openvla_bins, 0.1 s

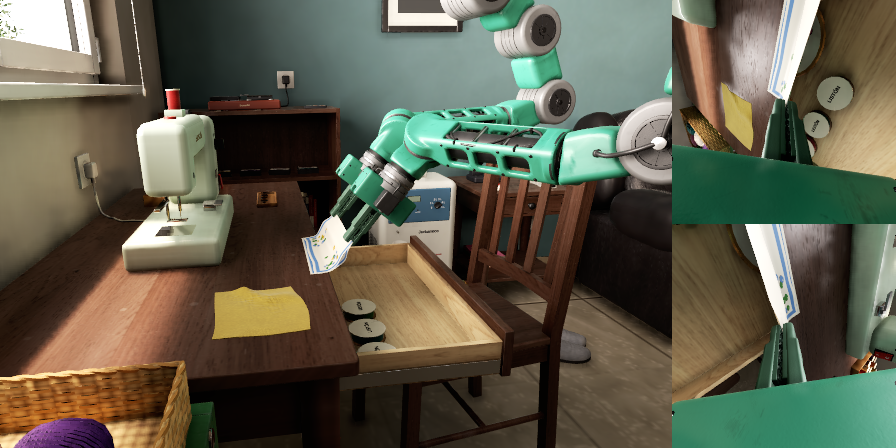R -8 -11 1047, -60 79 14, -78 -55 -28, 2. L 19 38 879, -61 78 14, 78 56 28, 2. Base. Camera 436, -2 -96 -28

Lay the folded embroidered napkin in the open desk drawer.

136 124 129 129 132 116 0 137 124 129 130 132 116 1 128 128 128
